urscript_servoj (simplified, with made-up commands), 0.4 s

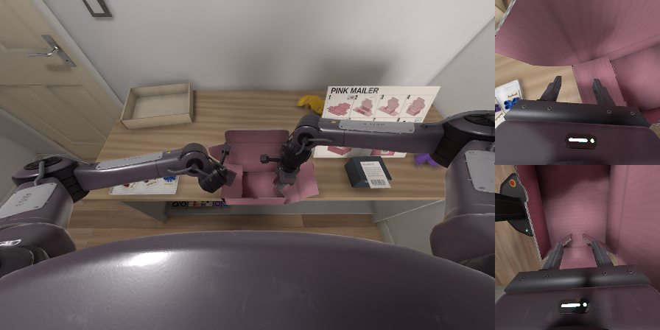R joints 79 40 -106 105 -63 -12 61, 413 -124 925, 1 10 -99, 100 3 2, 56. L joints 54 41 -87 115 -59 -64 118, 444 99 944, 56 0 -83, -35 -90 -24, 61. Torso joints 858. Base. Head 0 60. Camera 118 2 1552, 50 0 -87, 0 -100 0
right: servoj([1.3813, 0.6965, -1.8573, 1.8293, -1.1058, -0.2071, 1.0600])
right: rq_move(125)
left: servoj([0.9460, 0.7103, -1.5143, 2.0081, -1.0246, -1.1129, 2.0547])
left: rq_move(113)
set_torso([0.858])
set_base([0.000, 0.000, 0.0000])
set_head([0.0012, 1.0465])

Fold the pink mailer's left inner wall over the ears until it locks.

right: servoj([1.3673, 0.6898, -1.8672, 1.8154, -1.0911, -0.2167, 1.0516])
right: rq_move(127)
left: servoj([0.8860, 0.7096, -1.5227, 1.8955, -0.8531, -1.0488, 2.1260])
left: rq_move(110)
set_base([0.000, 0.000, -0.0006])
